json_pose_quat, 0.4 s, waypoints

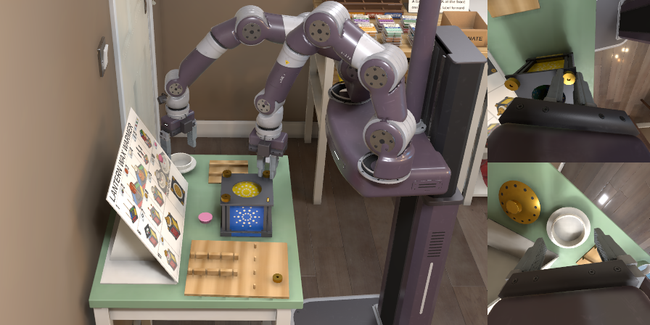R 565 -213 70, 0 0 -100, -74 -67 0, 92. L 327 14 131, 0 1 -100, -91 41 0, 23. Base. Camera 552 1551 1213, -9 -82 -56, -100 9 1
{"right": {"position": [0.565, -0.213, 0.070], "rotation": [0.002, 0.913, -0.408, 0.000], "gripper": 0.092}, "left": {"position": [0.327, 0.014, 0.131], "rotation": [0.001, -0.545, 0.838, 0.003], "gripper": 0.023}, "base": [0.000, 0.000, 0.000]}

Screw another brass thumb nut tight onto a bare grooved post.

{"left": {"position": [0.327, 0.014, 0.130], "rotation": [0.002, -0.175, 0.984, 0.002], "gripper": 0.017}}
